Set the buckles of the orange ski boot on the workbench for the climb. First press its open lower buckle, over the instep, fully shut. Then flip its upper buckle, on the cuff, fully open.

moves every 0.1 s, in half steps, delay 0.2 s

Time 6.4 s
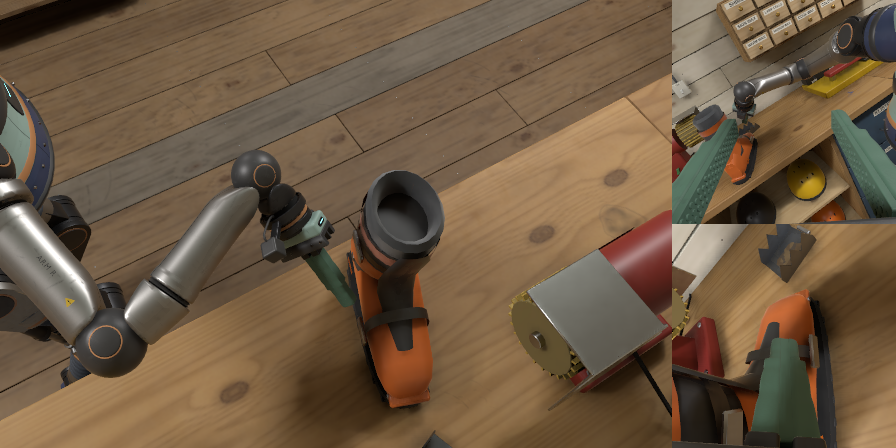C561 R519743350558564450426567500000e441723325 L422689484520507402408536484080e361735533

R509442521506522482500e534462532
R517452512506520485500e526454522
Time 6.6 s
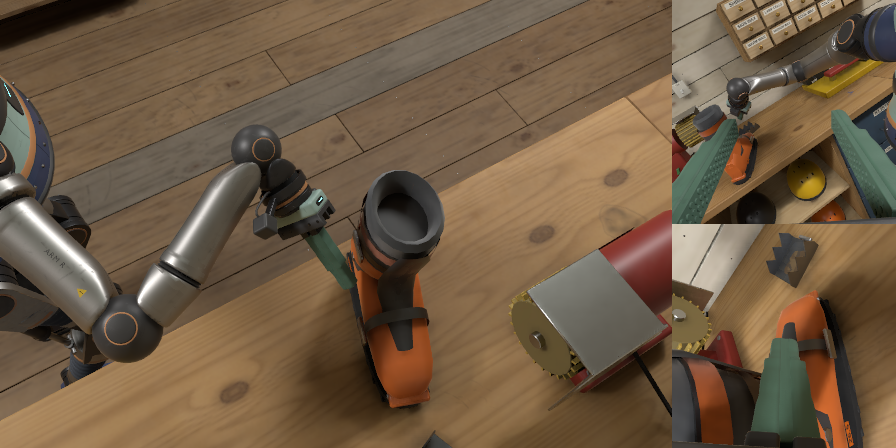C561 R519736354557561445432572510000e445722330 L422689484520507402408536484080e361735533

R517466502504514489500e517464514
R508486501e505484503
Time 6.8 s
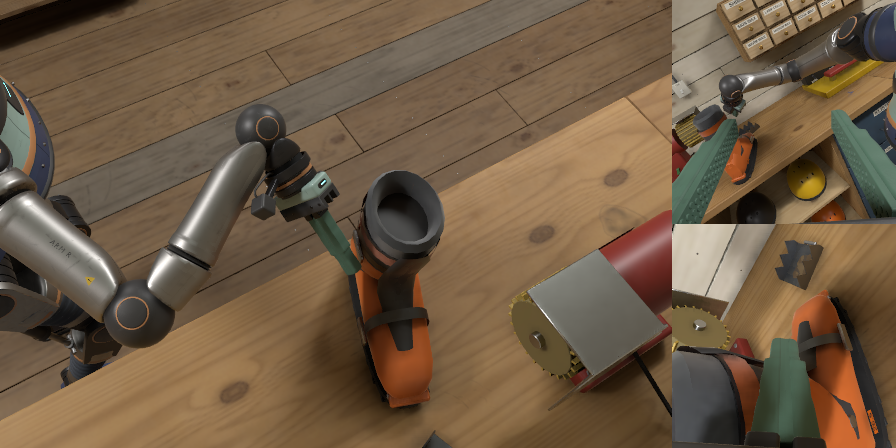C561 R520730356556559442437576517000e449719333 L422689484520507402408536484080e361735533

hold
hold
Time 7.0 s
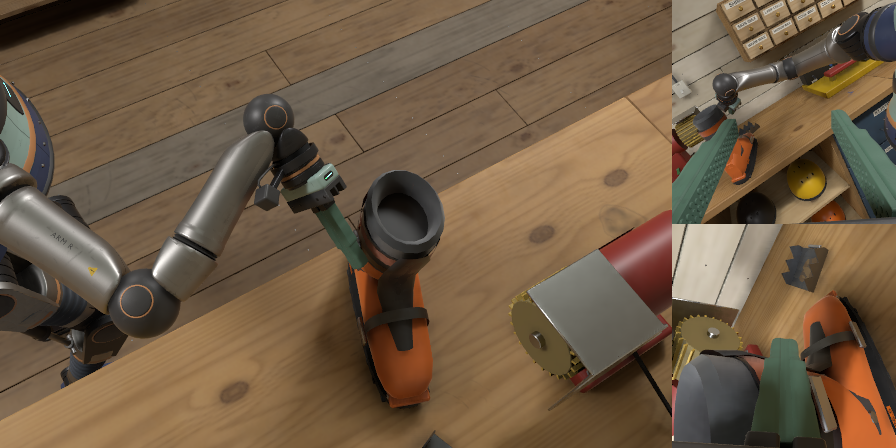C561 R521727356555558440441578521000e451714335 L422689484520507402408536484080e361735533

R503504500503502497500
R515522508509508490500
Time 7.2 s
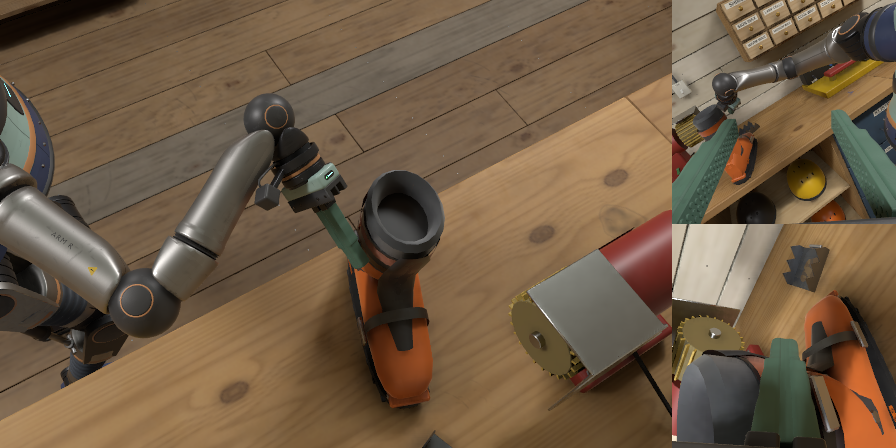C561 R522726356555558440441578520000e451714335 L422689484520507402408536484080e361735533

R526540515519512482500
R521538516522518479500
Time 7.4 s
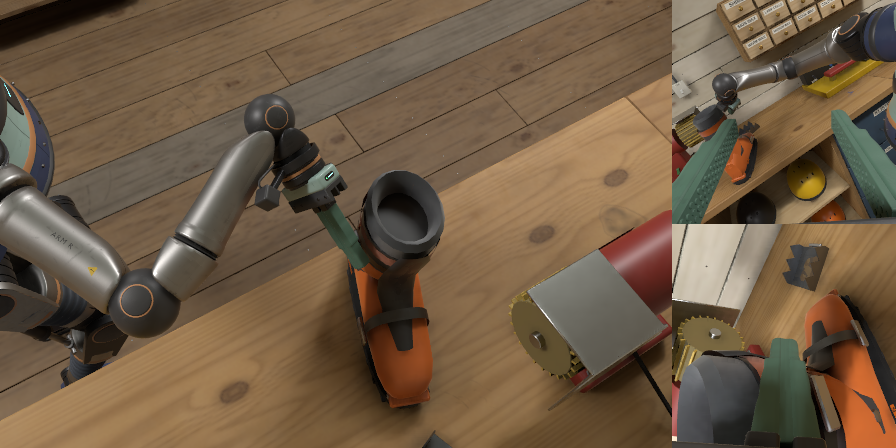C561 R522727356556558440443579523000e451714335 L422689484520507402408536484080e361735533

R511524514522518479500e503530516
R504520507509508490500e500526510
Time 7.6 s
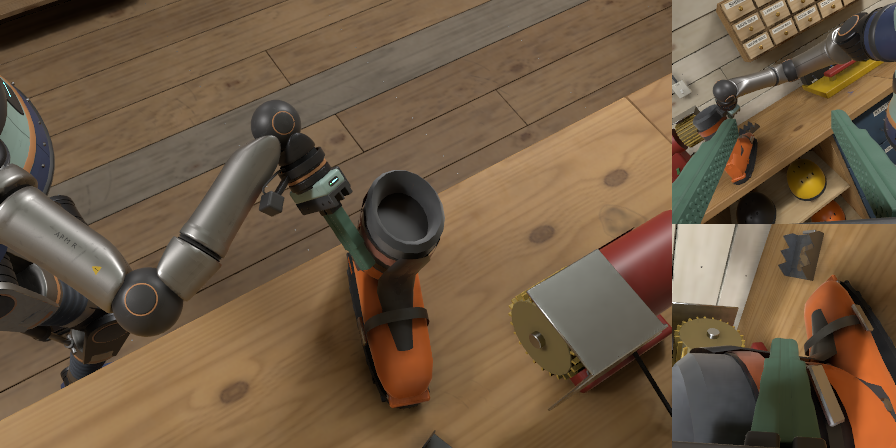C561 R525732358557558442450581532000e451716336 L422689484520507402408536484080e361735533

R503524500495496504500
R503528497486486514500
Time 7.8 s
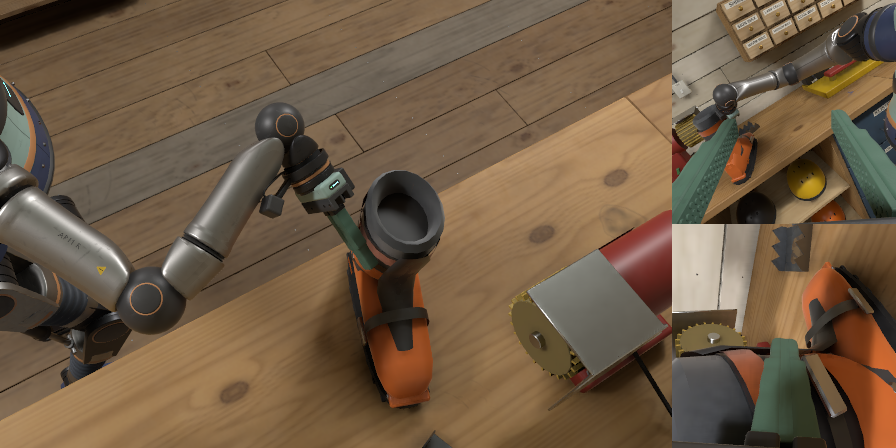C561 R526734359557558442458581540000e452719338 L422689484520507402408536484080e361735533

R505536496479480522500
R506538495478478526500
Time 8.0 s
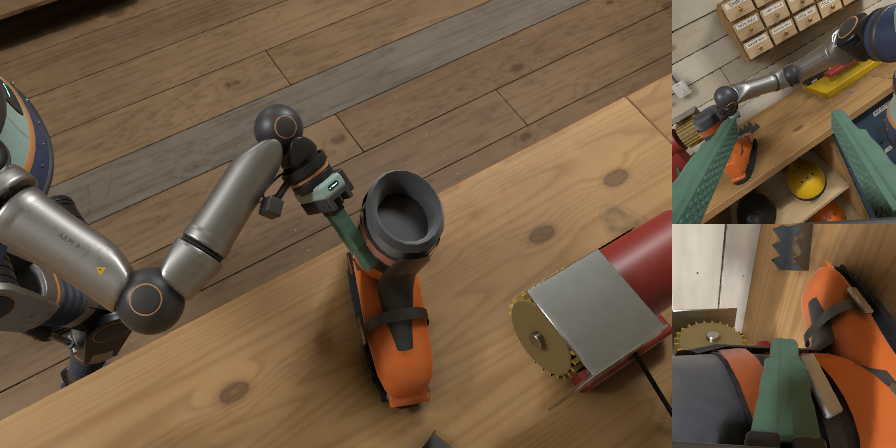C561 R526735359558557442456582536000e452720338 L422689484520507402408536484080e361736533

R505540496476478530500
R503540497477476532500
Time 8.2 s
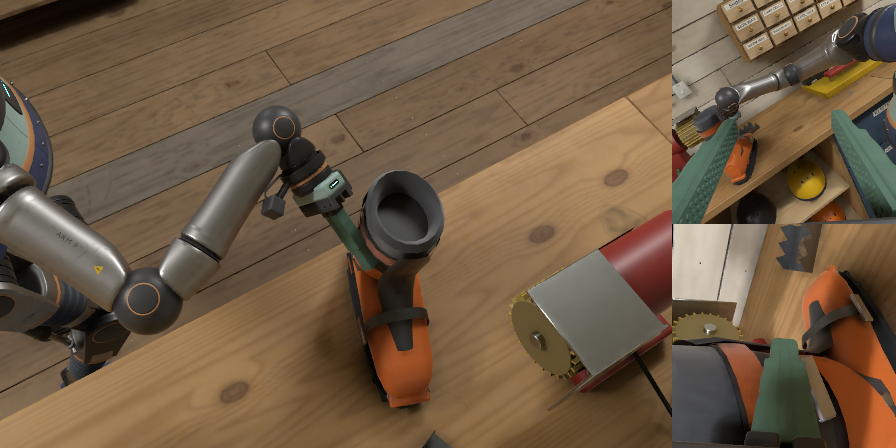C561 R526735359559556441449582527000e451720338 L421689484520507402408536484080e361736533

R500538500476474533500
R498530501476474533500e499490496
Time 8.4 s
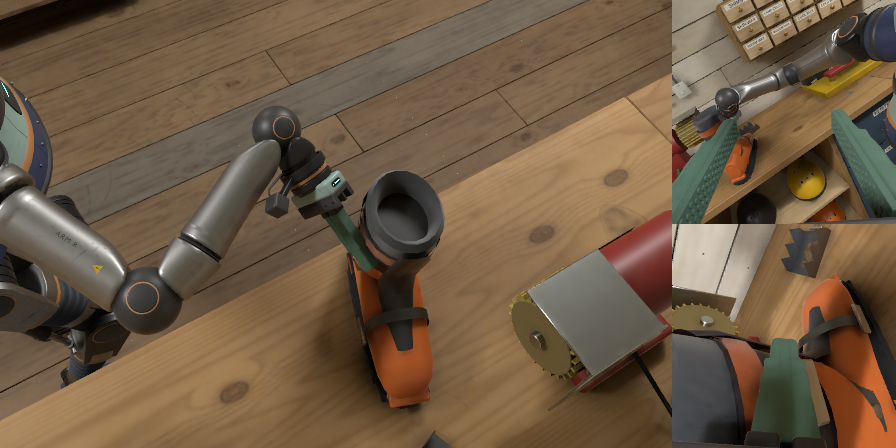C561 R526735359558555441442580517000e452720338 L421689484520507402408536484080e361736533

R498520504477476532500e501480494
R497512505477476532500e502478496
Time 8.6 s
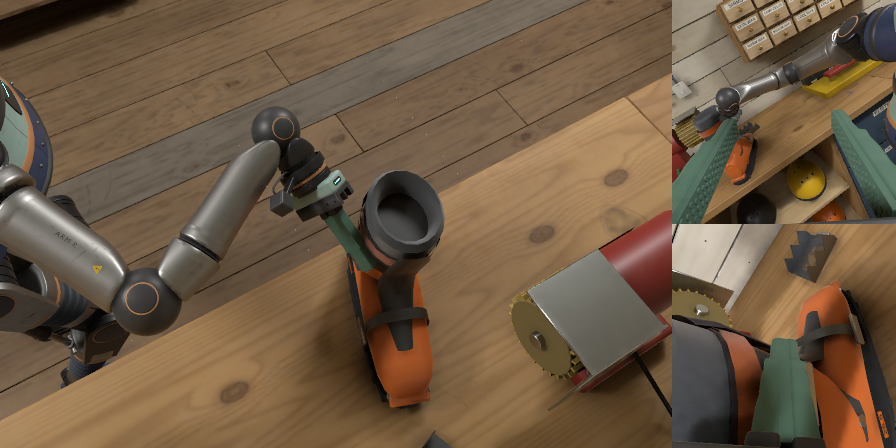C561 R525735359558556441434575505000e451719337 L422689484520507402408536484080e361736533

R494506508479476528500e502478496
R492500509487484516500e499478493
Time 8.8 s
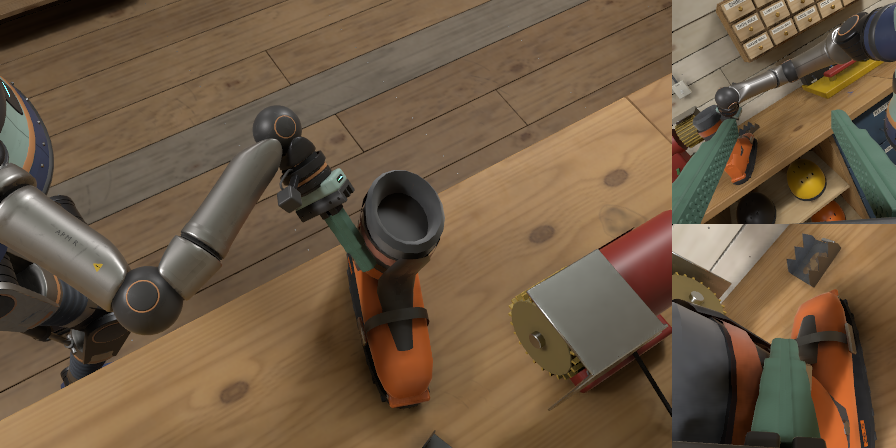C561 R525735359557557441427568494000e452716337 L422689484520507402408536484080e361735533

R488500510
R482500510
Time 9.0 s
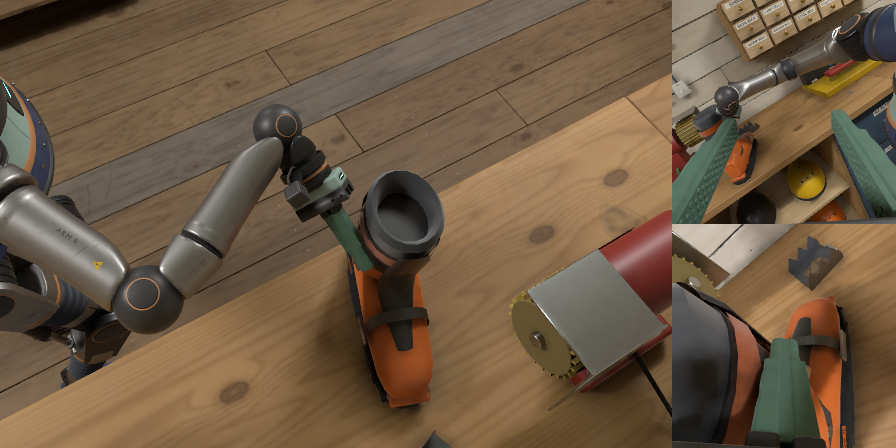C561 R525735360557557441422561484000e452714336 L422689483520507402408536484080e361736533

R476502509500498503500
R475502510e498490494
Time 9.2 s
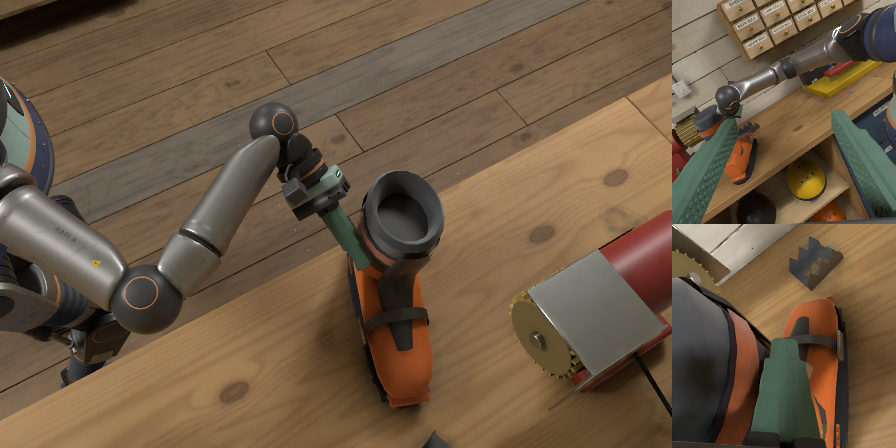C561 R524735360557557441422560482000e452713336 L422689484520507402408536484080e361736533

R475502513
R476502518
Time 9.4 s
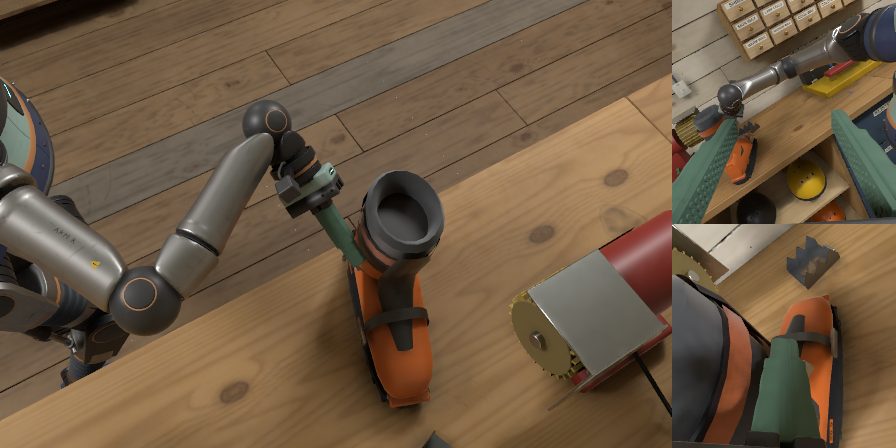C561 R521734361557558442422560482000e451713335 L422689483520507402408536484080e361735533

R478502521e505490506
R482504522e508478509
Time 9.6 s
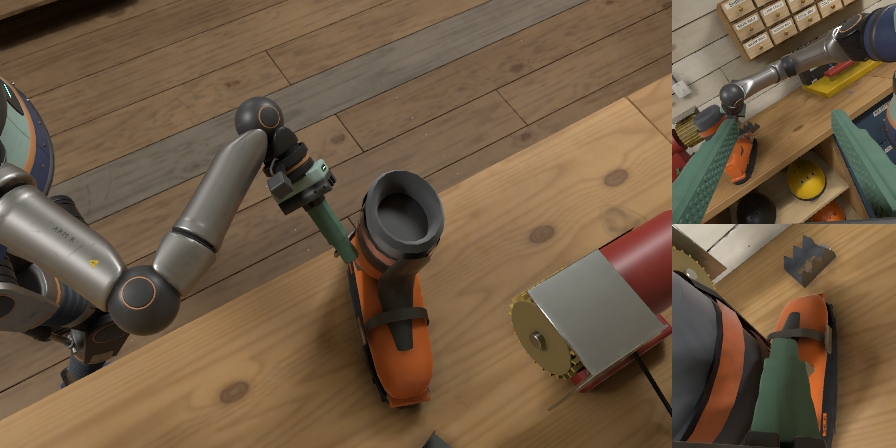C561 R518734363557558442422560482000e451712335 L422689484520507402408536484080e361735533

R485504520e508472509
R492504512e504480505
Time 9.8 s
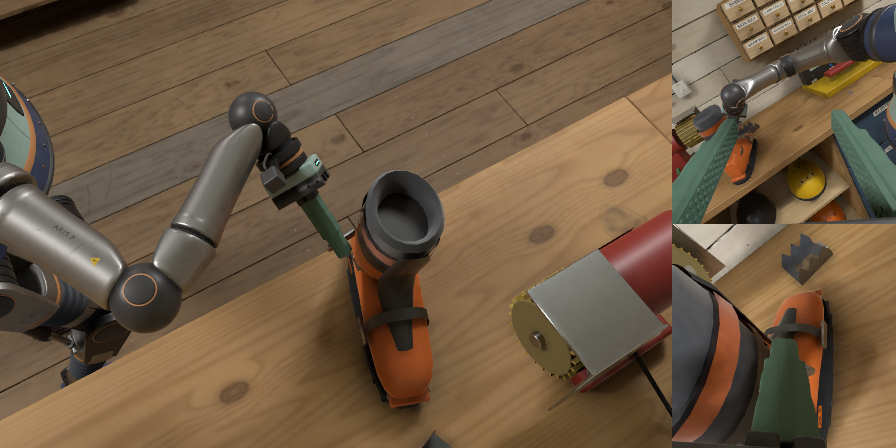C561 R516734365557558442422560482000e452711336 L422689483520507402408536484080e361736533

hold
hold
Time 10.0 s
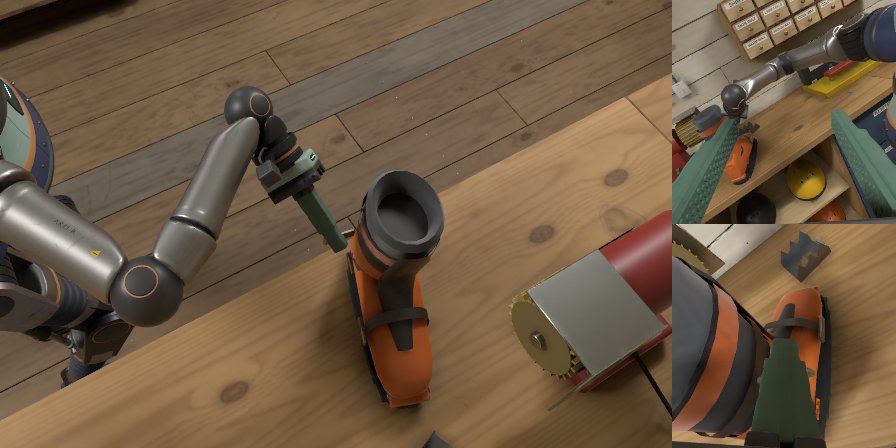C561 R515734367557557442422560482000e452708336 L422689484520507402408536484080e361735533

R498502501
R498500501
R499490498498502501500
R497476497498502501540e500474500 Le498500501
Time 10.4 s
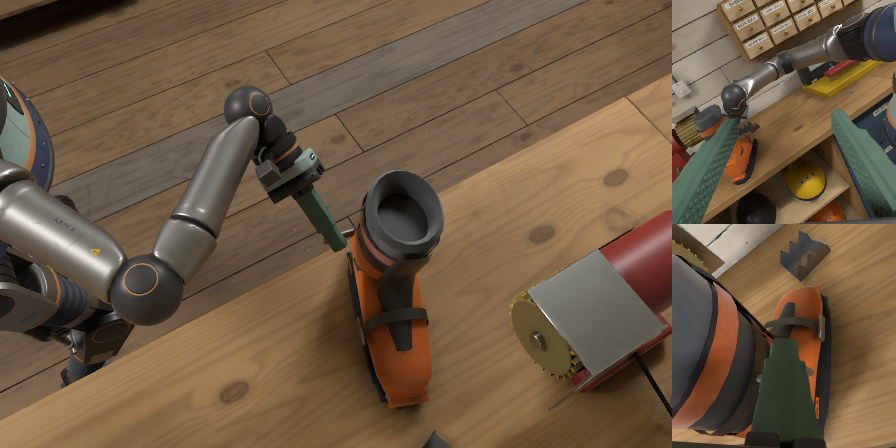C561 R515734367557558442422560482000e453707336 L422689483520507402408536484080e361735533

R487464503500500500540e499446498 Le498500501
R475462510500500500540e497432503
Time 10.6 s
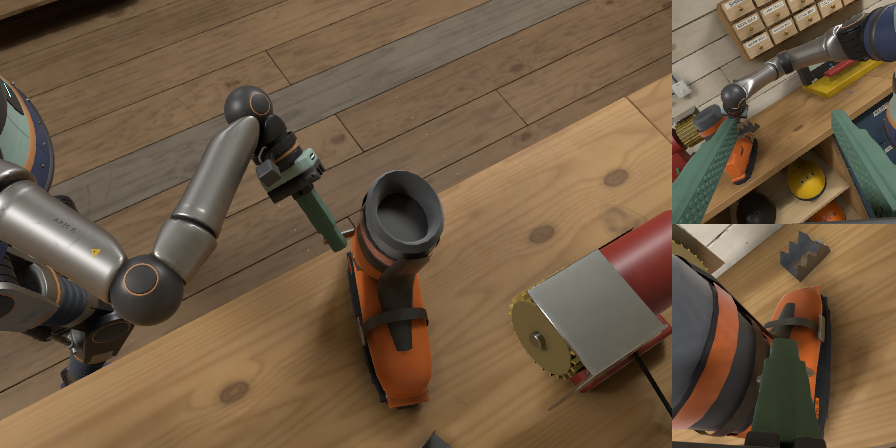C561 R515734367557558441421559482000e453707337 L422689483520507402408536484080e361735533

R470462514501502502540e495434504
R467462520501502502540e494430508
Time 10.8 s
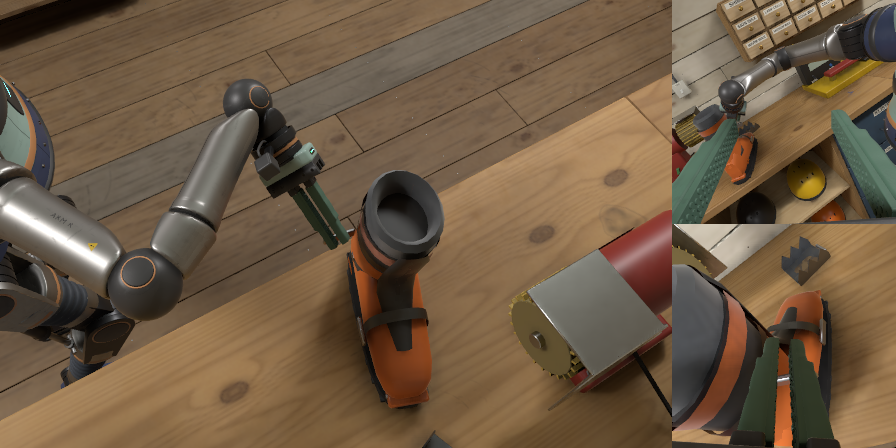C561 R514730367557557441422559482013e453701336 L422689484520507402408536484080e361735533

R463464521500500500540e491430510
R459466523500500500540e489434515
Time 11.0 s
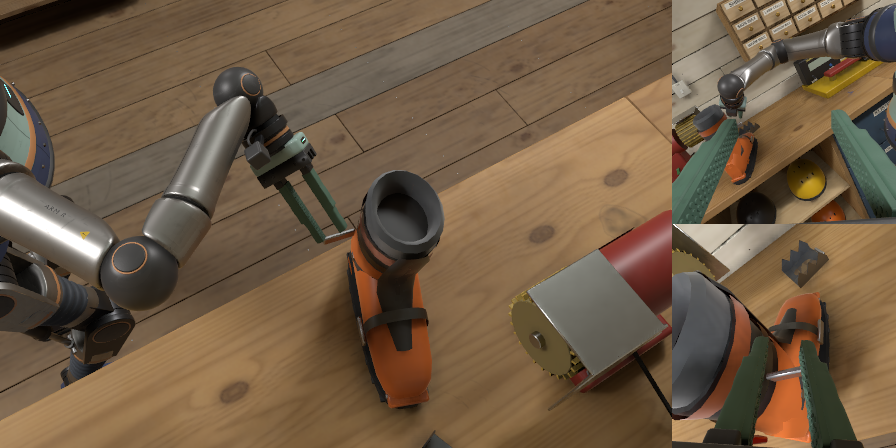C561 R511726369557557441421559482031e452694337 L422689484520507402408536484080e361735533

R458466524e488436520
R458462527e486434524
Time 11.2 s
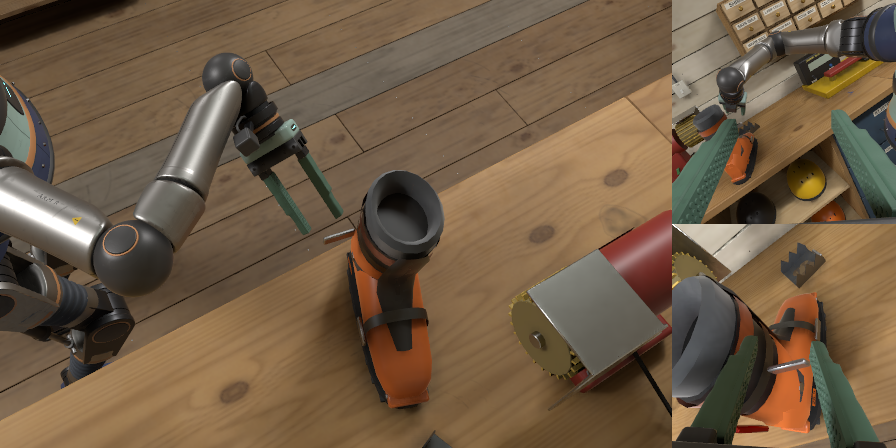C561 R507722371557557441422559482049e451686338 L422689484520507402408536484080e361735533

R455460530e483434527
R468474521e488458520
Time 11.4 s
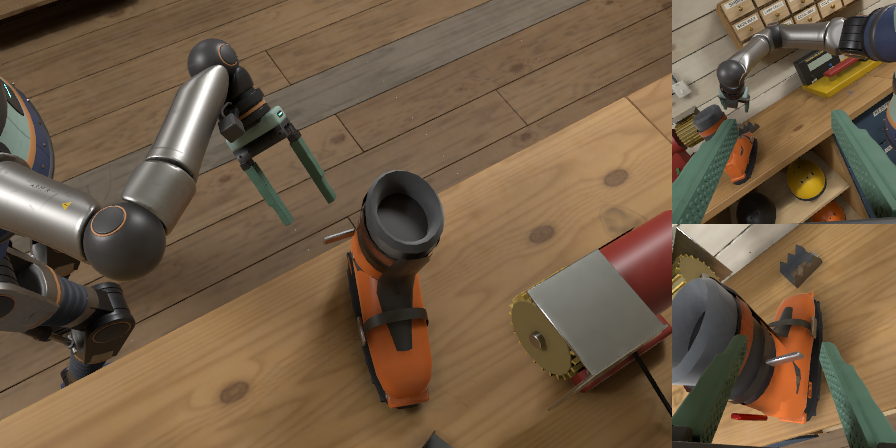C561 R502718374557557441422560482067e450680340 L422689484520507402408536484080e361735533

R488490507
hold
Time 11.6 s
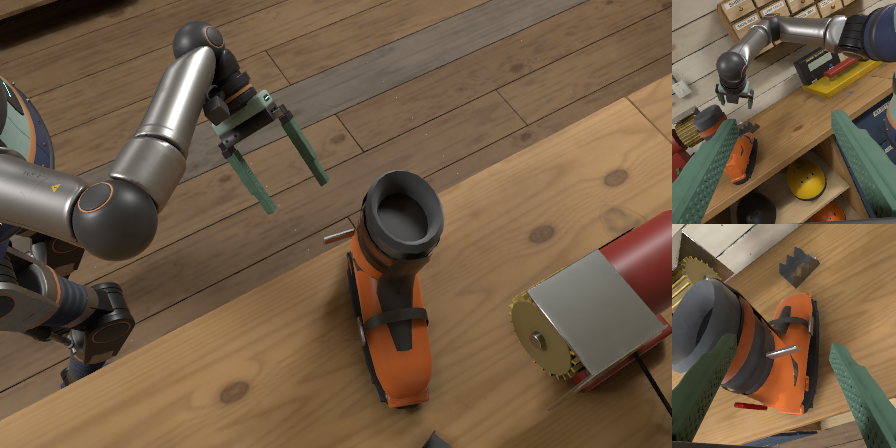C561 R497714377557557441422560482080e448672343 L422689484520507402408536484080e361735533

hold
hold
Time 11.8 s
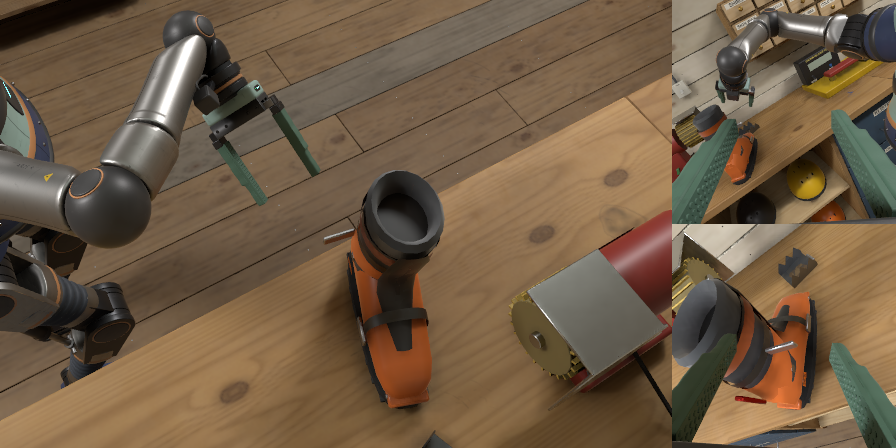C561 R496712378557557441422559482080e448670344 L422689484520507402408536484080e361735533

hold
hold
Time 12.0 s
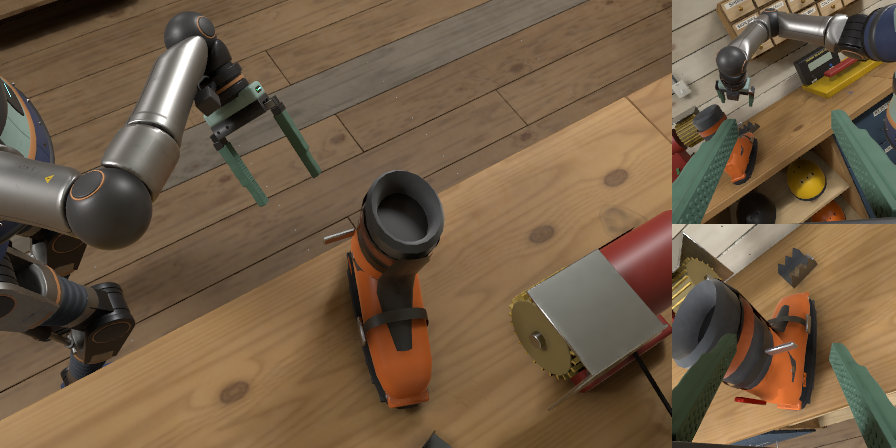C561 R496712378557558441421559482080e447670344 L422689483520507402408536484080e361735533

hold
hold
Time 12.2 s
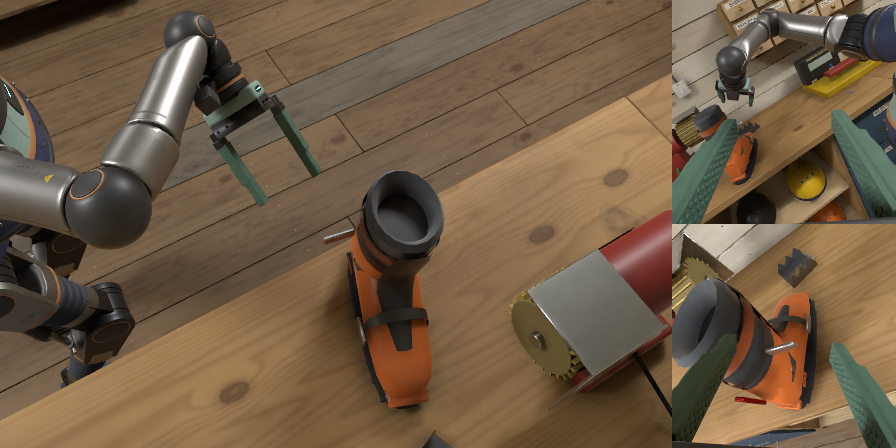C561 R496712378557558441421559482080e448670344 L422689484520507402408536484080e361735533

hold
hold
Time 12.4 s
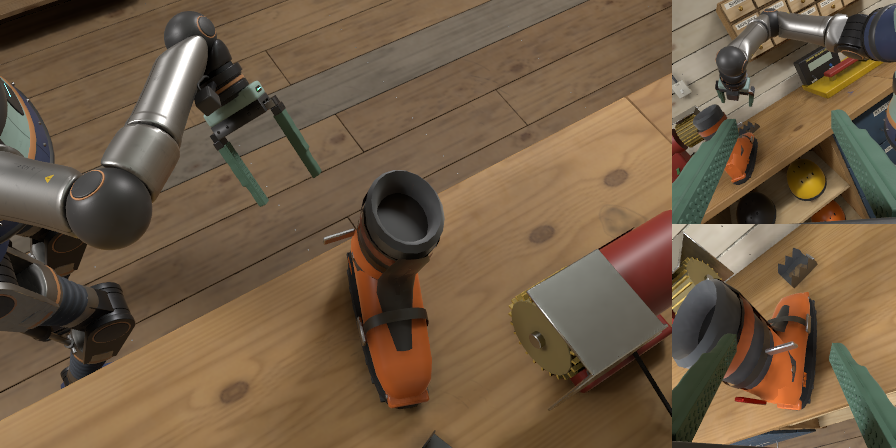C561 R496712378557558441421559482080e448670344 L422689484520507402408536484080e361735533

hold
hold
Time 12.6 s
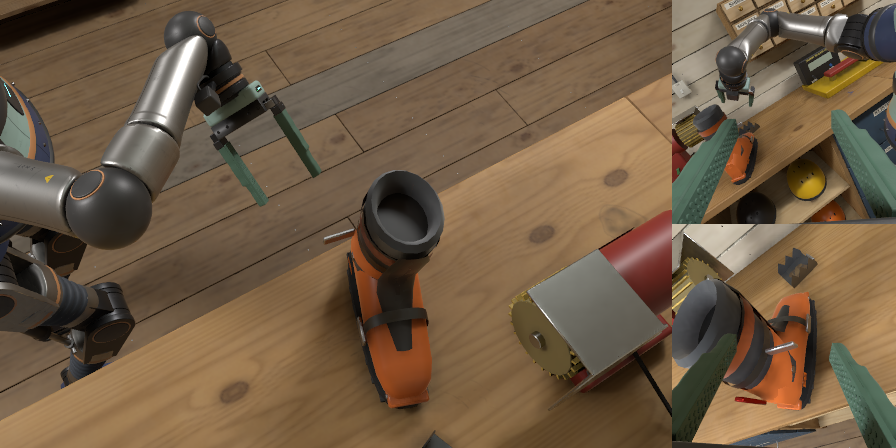C561 R496712378557558441421559482080e448671344 L422689484520507402408536484080e361735533

hold
hold
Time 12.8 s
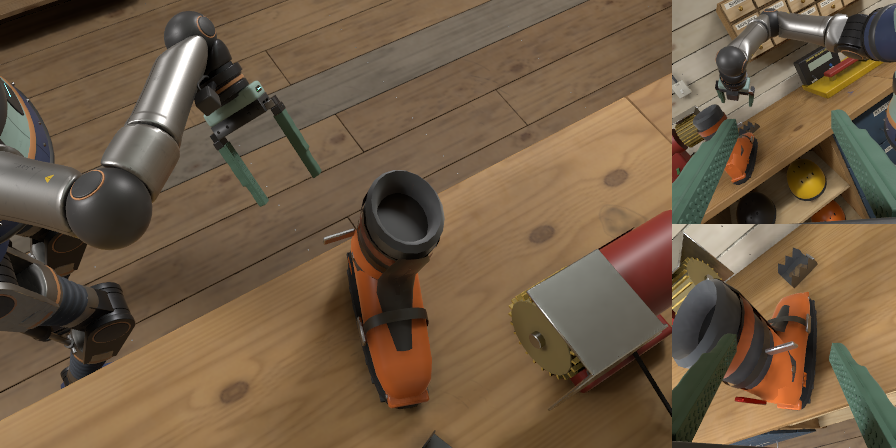C561 R496712378557558441421559482080e448671344 L422689484520507402408536484080e361735533

done
